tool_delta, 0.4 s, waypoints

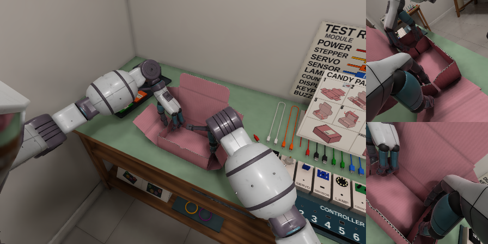R 129 670 530, 0 100 -2, 26 2 97, 45, tips 22 26 152, 30 90 154, 5 93 153. L -51 714 668, 0 100 -4, -82 3 57, 25, tips 22 -36 153, 30 -80 154, 6 -81 155. Base. Camera 1558, 1 72 69, 100 -1 0

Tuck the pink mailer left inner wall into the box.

R500500511501500500502t499498500i500502501m500501501 L501499458500500500506t500503500i500497500m500497500 B500500500
